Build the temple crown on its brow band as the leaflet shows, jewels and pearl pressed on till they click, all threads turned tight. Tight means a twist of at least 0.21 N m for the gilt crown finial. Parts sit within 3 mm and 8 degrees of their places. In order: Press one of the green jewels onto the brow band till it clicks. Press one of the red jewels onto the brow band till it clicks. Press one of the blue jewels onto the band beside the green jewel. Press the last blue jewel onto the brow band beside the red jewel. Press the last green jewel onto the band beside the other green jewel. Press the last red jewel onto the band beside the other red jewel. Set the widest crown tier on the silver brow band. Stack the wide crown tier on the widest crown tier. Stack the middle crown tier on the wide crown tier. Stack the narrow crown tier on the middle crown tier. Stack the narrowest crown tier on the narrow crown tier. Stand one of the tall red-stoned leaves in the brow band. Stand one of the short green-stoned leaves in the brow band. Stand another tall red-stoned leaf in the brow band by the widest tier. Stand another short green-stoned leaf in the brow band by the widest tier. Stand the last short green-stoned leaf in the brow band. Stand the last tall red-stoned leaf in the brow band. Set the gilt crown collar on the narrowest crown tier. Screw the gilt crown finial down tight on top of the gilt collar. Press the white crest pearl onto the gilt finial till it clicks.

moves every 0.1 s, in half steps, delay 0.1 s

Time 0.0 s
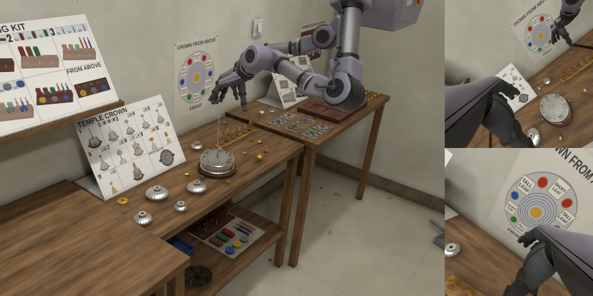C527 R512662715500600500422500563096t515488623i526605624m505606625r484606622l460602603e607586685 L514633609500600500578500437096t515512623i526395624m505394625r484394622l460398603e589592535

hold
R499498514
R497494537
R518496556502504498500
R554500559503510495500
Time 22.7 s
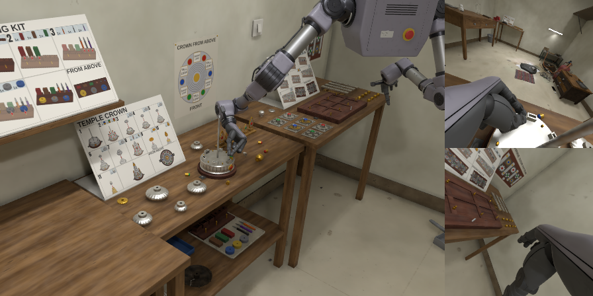C527 R715671761535592519513475596096t515488623i526605624m505606625r484606622l460602603e732632654 L518698637468560427405483527000t515460624i520452625m505456567r488459560l473462554e550615637

Li499517492m500500499r500500499l500499499
hold
hold
L507516501
hold
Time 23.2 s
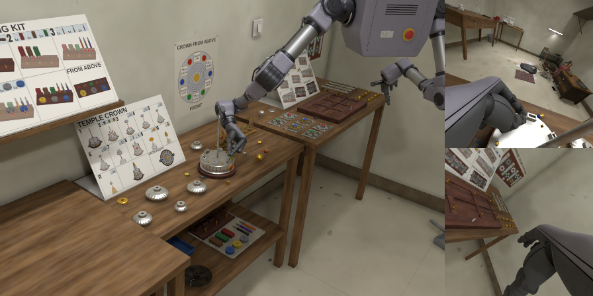C527 R715671761535592519513475596096t515488623i526605624m505606625r484606622l460602603e732632654 L518698637468560427405483527000t515460624i520452625m505456566r488458559l472461553e549615637

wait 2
L504514501
hold
L504516498
L507516498
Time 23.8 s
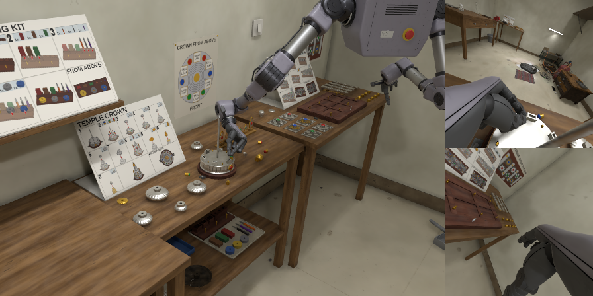C527 R715671761535592519513475596096t515488623i526605624m505606625r484606622l460602603e732632654 L518698637468560427405483527000t515461624i520452625m505456566r488458559l472461553e549615637

L508514499
L509514502t502480492i498518491
L507516504t503478491i499519490m500499499l500500499
L505516504
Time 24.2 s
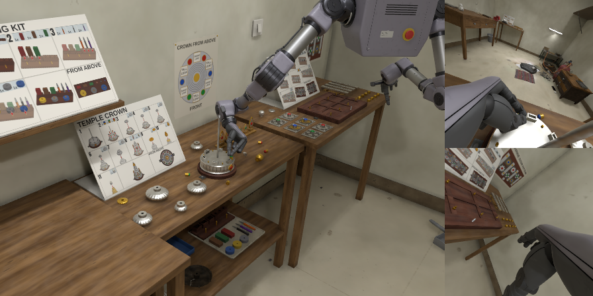C527 R715671761535592519513475596096t515488623i526605624m505606625r484606622l460602603e732632654 L518698637468560427405483527000t515461624i520452625m505456566r488458559l472461553e550615636

L503514503t503477490i498520489r500500499
hold
L506514499
Lt503477491
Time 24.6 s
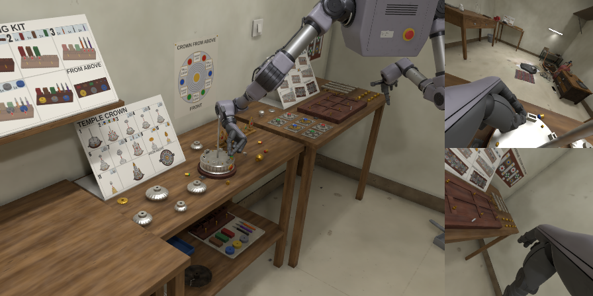C527 R715671761535592519513475596096t515488623i526605624m505606625r484606622l460602603e732632654 L518698637468560427405483527000t514460624i520453624m505455565r488458558l472461553e550615637

hold
hold
L506492505t504481493i499516492
L507472514506494502500t502495497i500501498m500501504r500501503l500501503
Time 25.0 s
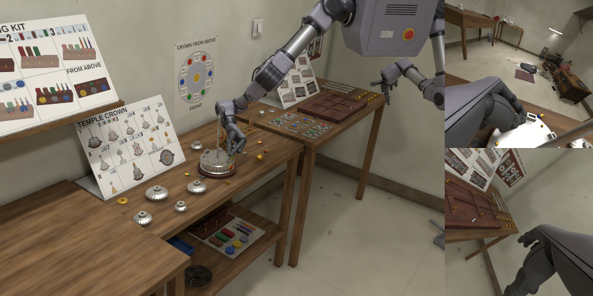C527 R715671762535592519513475596096t515488623i526605624m505606625r484606622l460602603e732632654 L518698637468560427405483527000t514460624i520453624m505455565r488458558l472461553e549615636

L503474549511478512500t502511500i501484501m500500506r500501505l500502506
L498492584519460524500t502517500i502476502m500500506r500501506
L501514599527452530500t501516501i502482501m500500506r500501506l500501504
L506522590529452534500
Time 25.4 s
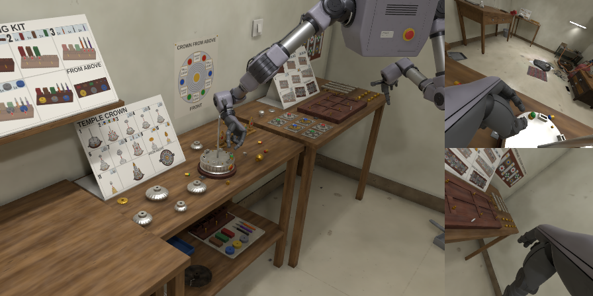C527 R715671762535592519513475596096t515488623i526605624m505606625r484606622l460602603e732632654 L519695650475565428405470506009t515470624i522435626m505456571r489460563l473463558e542608637

L513522578529456537500
L523516576531460541500
L530506571533462542500
L531500567538462542500
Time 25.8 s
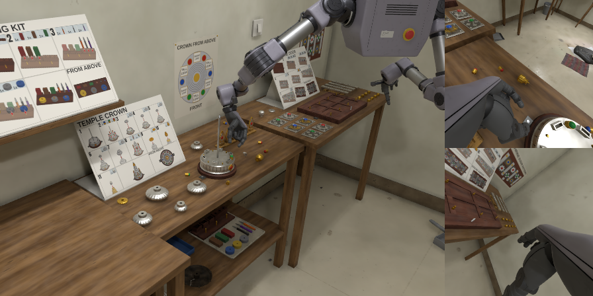C527 R715671762535592519513475596096t515488623i526605624m505606625r484606622l460602603e732632654 L523699667476573435421447470017t515476624i522431625m505456574r489460566l473463559e538602637

L529498560542464537500
L526500550546466532500
L528506541550470531500
L530510533551472532500
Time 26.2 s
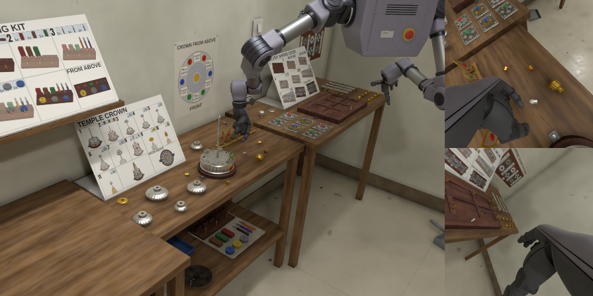C527 R715671762535592519513475596096t515488623i526605624m505606625r484606622l460602603e732632654 L528699679470582452448444436017t515476624i522431625m505456574r489460566l473463559e535591631

L532510527553474533500
L531504523550476533500
L529498524547478534500
L532496527546478532500
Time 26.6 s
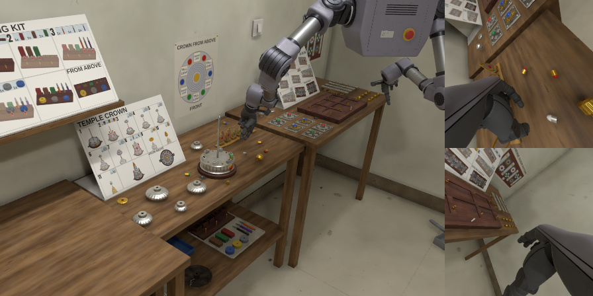C527 R715671762535592519513475596096t515488623i526605624m505606625r484606622l460602603e732632654 L533700686457587475474462411017t515476624i522431625m505456574r489460566l473463559e550597617

L536500529540482530500
L540504530537484528500
L546512530532484527500
L547518528528484528500
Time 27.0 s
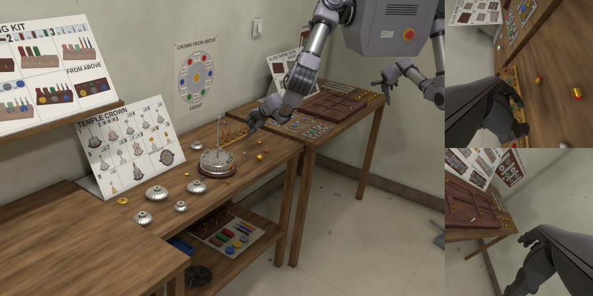C527 R715671762535592519513475596096t515488623i526605624m505606625r484606622l460602603e732632654 L540700693442581492493485401017t515476624i522431625m505456574r489460566l473463559e574608609

L550518531528484528500
L552514535530486530500
L549514538532490527500
L548516536529496521500
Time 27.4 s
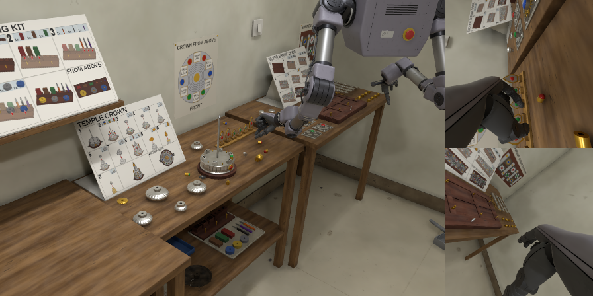C527 R715671762535592519513475596096t515488623i526605624m505606625r484606622l460602603e732632654 L550703700426567500506506400017t515476624i522431625m505456574r489460566l473463559e592619613

L528512523518500512500
L509504508
hold
hold
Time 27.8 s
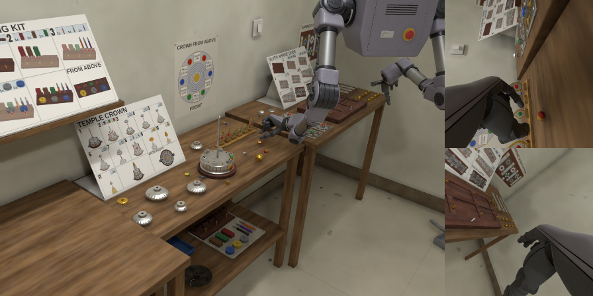C527 R715671762535592519513475596096t515488623i526605624m505606625r484606622l460602603e732632654 L555705704421561506506518402017t515476624i522431625m505456574r489460566l473463559e598624618

hold
hold
L498514499501504498500
L498526499501508498500
L497532497498508499500
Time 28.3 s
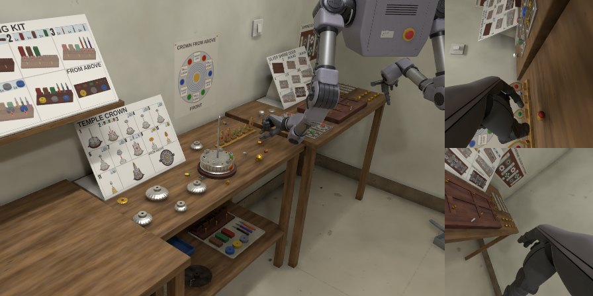C527 R715671762535592519513475596096t515488623i526605624m505606625r484606622l460602603e732632654 L555706704421561507505518402017t515476624i522431625m505456574r489460566l473463559e597624618

L500530497498506499500
L501526498
L500520500500502500500
L500514500
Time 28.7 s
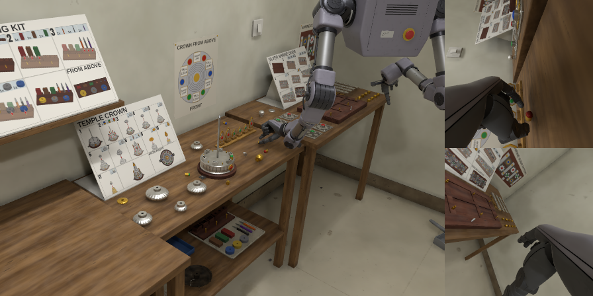C527 R715671762535592519513475596096t515488623i526605624m505606625r484606622l460602603e732632654 L555712704422562511500517402017t515476624i522431625m505456574r489460566l473463559e595626620

L498510499
L500506500
hold
hold
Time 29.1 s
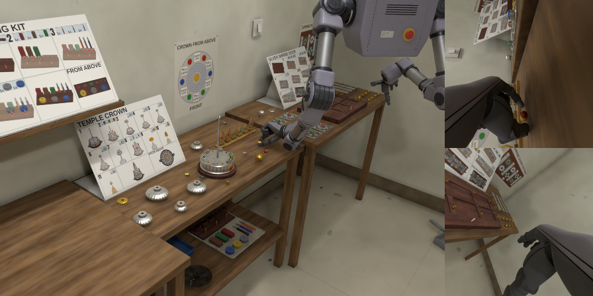C527 R715671762535592519513475596096t515488623i526605624m505606625r484606622l460602603e732632654 L555714704422562511500517402017t514476624i522431625m505456574r489460566l473463559e595627621

Lt501498500i500501500
Lt501495500i499504500
hold
Lt501495500i499504500
Lt501496500i500505500
Lt501496500
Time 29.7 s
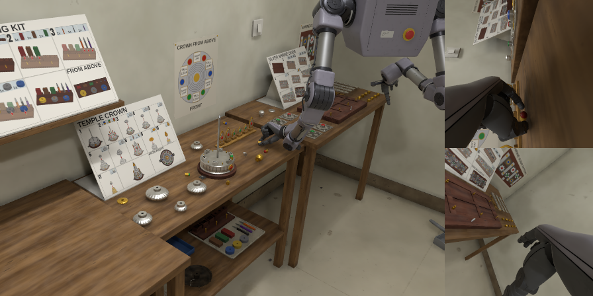C527 R715671762535592519513475596096t515488623i526605624m505606625r484606622l460602603e732632654 L555714704422562511500517402011t514472624i522435625m505456574r489460566l473463559e595627622

Lt501496500i500505500
Lt500496500i499505500
Lt500496500i499505500
Lt500499500i500502500
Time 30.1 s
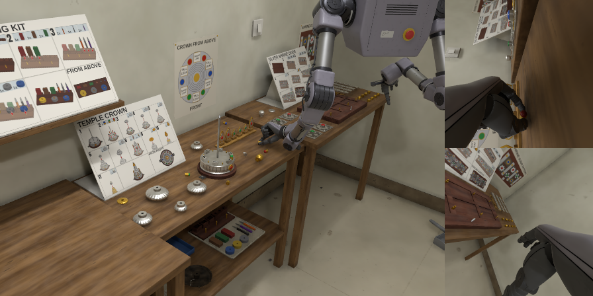C527 R715671762535592519513475596096t515488623i526605624m505606625r484606622l460602603e732632654 L555714704422562511500517402004t515468624i522440626m505456574r489460566l473463559e595627622

Lt501495498i499506497m500500499r500500499l500500499
Lt502490496i499510495m500500497r500500497l500500498
L498498499t502489497i499510496l500500497
L491480492499500502500t501494498i499505498m500500497r500500497
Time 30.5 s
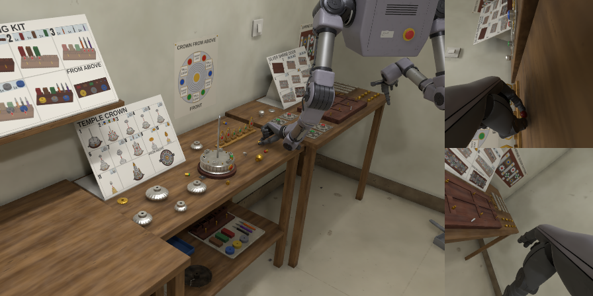C527 R715671762535592519513475596096t515488623i526605624m505606625r484606622l460602603e732632654 L555714704422562511500517402002t515467624i521442625m505456573r489460565l473463558e595627622

L481460482495500503500t502496499i500504499m500500497r500500497l500500498
L461442463485502509500m500500497l500500498
L445432447476504514500t502494498i500506498m500500497r500500497
L433424440465508521500t501493498i499507497m500500497r500499497l500499498
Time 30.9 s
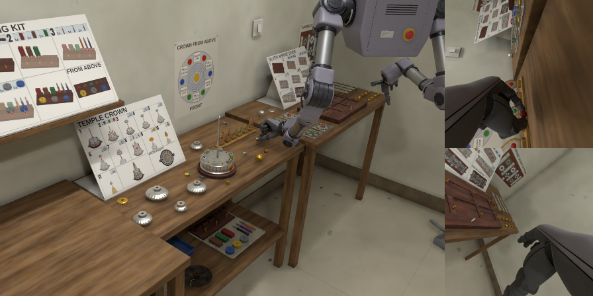C527 R715671762535592519513475596096t515488623i526605624m505606625r484606622l460602603e732632654 L551707700421560508499513401003t515467624i521442625m505456569r489460561l473463555e592622616

L430426443458508525500t501491498i499509497m500500497l500499498
L430438456452506530500t501490498i499510497m500500497r500499498l500499498
L433452465448504532500t502489497i499511496m500500497r500499498l500499498
L433460468443502531500m500499498
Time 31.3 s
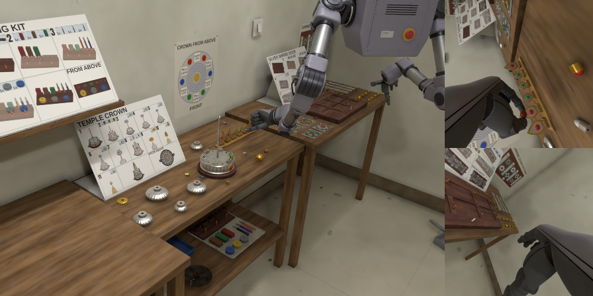C527 R715671761535592519513476596096t515488623i526605624m505606625r484606622l460602603e732632654 L536692688412547497494483402002t514466624i521442625m505456565r488459558l473462553e580609607

L433460465442498530500t503487496i499512495m500499498r500499499l500499499
L433450458439496527500r500499499l500499499
L440440451437498523500i499512496r500499499
L454440452435500519500
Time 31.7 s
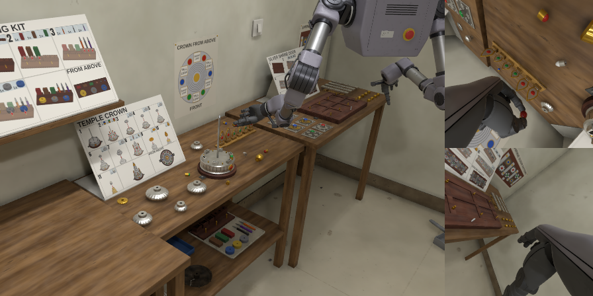C527 R715671762535592519513475596096t515488623i526605624m505606625r484606622l460602603e732632654 L521682680405524483501444417002t514466624i521443625m505455563r488458557l472461551e573605607

L468448461436502518500
L479460475438502519500
L484470485437502521500
L492482494437502521500
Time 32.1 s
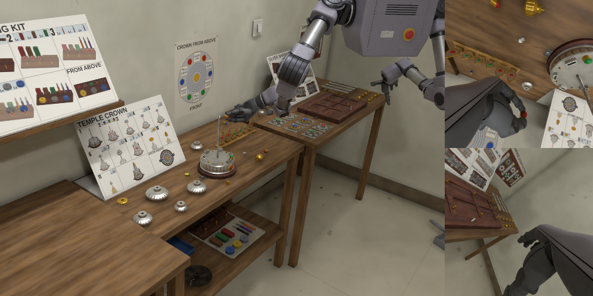C527 R715671762535592519513475596096t515488623i526605624m505606625r484606622l460602603e732632654 L514670671402503479508414450002t514466624i521442626m505455563r488457556l472460551e566600607

L501490498436502518500
L510496503436500512500
L517498504435500506500
L523496498435500501500t503489497i499511496
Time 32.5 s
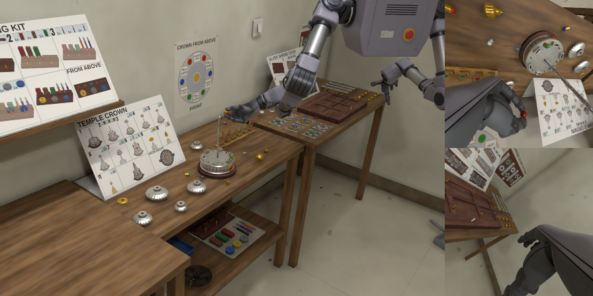C527 R715671762535592519513475596096t515488623i526605624m505606625r484606622l460602603e732632654 L513666671403483484518402493002t514466624i521442626m505455563r488457556l472460551e575612612

L523490485436500499500t503490497i499510496
L517472457438502501500t503494499i500506498
L509454430438502503500t503495499m500500501r500500501l500500501
L492448406443502510500t502494499m500501502
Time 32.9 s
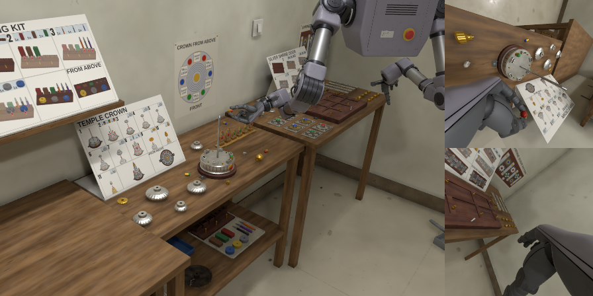C527 R715671762535592519513475596096t515488623i526605624m505606625r484606622l460602603e732632654 L518663667403477495519410538002t514466624i521442626m505455563r488457556l472460551e583618614

L475450394448504519500t501492497i499507497
L461464390452504530500t501490497i499509497
L452480394454506540500t502489496i499510496m500499499l500500499
L452500407455510543500t503488497i499511496r500500499
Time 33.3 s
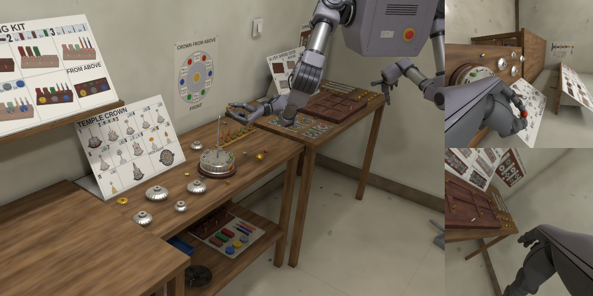C527 R715671762535592519513476596096t515488623i526605624m505606625r484606622l460602603e732632654 L514653646406466508530435569002t514466624i521442625m505456564r488457557l472460552e576604605

L453512418453514542500t503487496i499513495
L454522439455522533500m500500499
L455528458453530523500
L455536476453536510500
